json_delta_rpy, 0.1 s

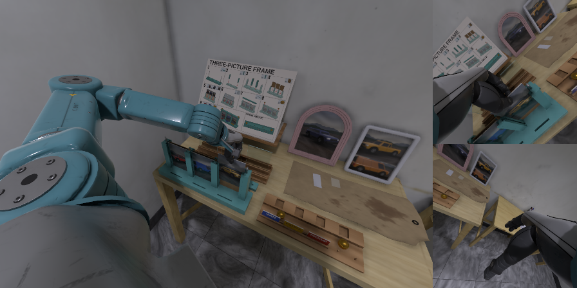R 396 -334 283, 0 0 -100, 100 0 0, 96, tips 15 -12 123, 21 106 124, 4 106 125. L 421 353 200, 3 -2 -100, -96 -29 -2, 0, tips 17 -42 122, 23 -55 124, 5 -54 121. Base. Head 51 39. Camera 119 66 605, 49 60 -63, 77 -64 0

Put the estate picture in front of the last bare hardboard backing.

{"left": {"position": {"x": 0.6, "y": 0.4, "z": -6.7}, "grip": 0.01}}
